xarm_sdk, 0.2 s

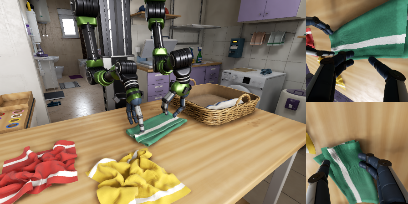R 537 -153 929, 2 0 -100, -100 1 -2, 69, tips 0 -76 146, 12 11 147, -12 11 147. L 592 -9 965, -6 -47 -88, 13 87 -48, 34, tips 0 37 146, 12 -15 147, -12 -14 147. Base. Camera 1112 -398 1263, -80 47 -36, 51 86 0
right.set_servo_cartesian([536.6, -153.2, 929.5, -178.7, -0.1, -90.4])
right.set_gripper_position(468)
right.move_thumb(0.0, -75.5, 145.7)
right.move_index(11.5, 10.9, 146.6)
right.move_middle(-11.5, 11.0, 146.7)
left.set_servo_cartesian([592.5, -9.2, 965.5, -151.6, 0.2, 171.8])
left.set_gripper_position(231)
left.move_thumb(0.0, 36.7, 145.5)
left.move_index(11.5, -14.9, 146.6)
left.move_middle(-11.5, -14.4, 146.7)
base.move(0.0, 0.0, 0.0)

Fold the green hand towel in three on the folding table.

right.set_servo_cartesian([554.0, -152.8, 937.7, -178.7, -0.1, -90.4])
right.set_gripper_position(470)
right.move_thumb(0.0, -74.6, 145.7)
right.move_index(11.5, 11.1, 147.0)
right.move_middle(-11.5, 11.4, 146.8)
left.set_servo_cartesian([592.8, -9.1, 965.3, -151.6, 0.2, 171.8])
left.set_gripper_position(233)
left.move_thumb(0.0, 36.5, 145.4)
left.move_index(11.5, -15.3, 147.0)
left.move_middle(-11.5, -14.7, 146.8)
base.move(0.0, -0.1, 0.0)
